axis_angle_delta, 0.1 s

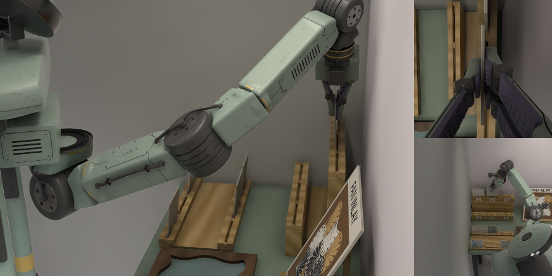R 797 -31 268, 15 37 -92, 94 -35 1, 2. Base. Camera 307 -1325 733, 15 92 -36, 98 -17 -3

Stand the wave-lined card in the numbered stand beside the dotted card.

position: 0.4 -0.1 -0.3; gripper: 0.0
base: 0.0 0.0 0.0
